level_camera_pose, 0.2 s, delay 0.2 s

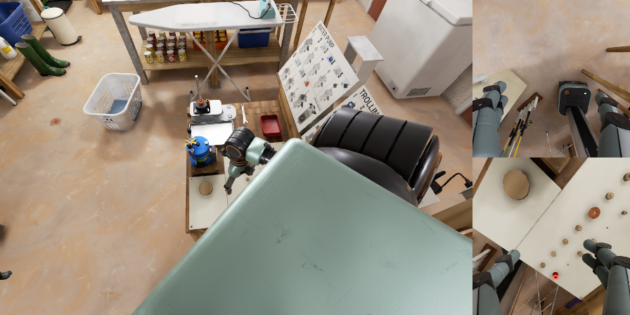R 12 729 372, 1 100 0, 65 0 76, 94, tips 0 -56 145, 12 55 147, -12 55 146. L -598 589 -7, 0 100 0, 64 0 77, 126, tips 0 75 145, 12 -74 147, -12 -74 147. Base. Head -50 57. Camera 1674, 0 84 55, 100 0 0
R503682343501600500565500576094t500500500i500500500m500500500 L351647248500600500564500577126t500500500i500500500m500500500 B500500500 E500500

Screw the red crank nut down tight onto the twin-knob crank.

R523695327501600500584499554094 L350647248
